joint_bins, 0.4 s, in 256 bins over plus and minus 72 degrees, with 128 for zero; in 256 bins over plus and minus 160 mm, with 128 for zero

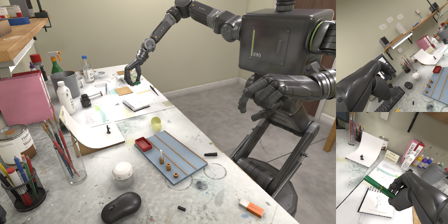R joints -16 111 -16 98 -45 9 174, 465 -494 118, 14 26 -96, 98 -18 9, 10, tips 8 33 124, 22 57 125, 4 59 125, -13 59 122, -28 54 109. L joints 115 81 -117 123 45 -9 46, 498 229 267, 53 -37 -77, -62 44 -64, 26, tips 15 -26 124, 24 -67 126, 7 -68 126, -10 -41 66, -21 -39 60. Torso joints 252. Base. Camera 898 479 511, -48 -73 -48, -82 57 -4

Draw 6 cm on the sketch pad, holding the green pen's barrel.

106 163 125 134 147 108 112 0 128 128 128 128 128 128 129 128 129 128 128 128 128 128 128 130 128 127 128 130 128 127 70 128 128 128 128 128 128 128 128 128 128 128 128 128 128 128 126 128 128 128
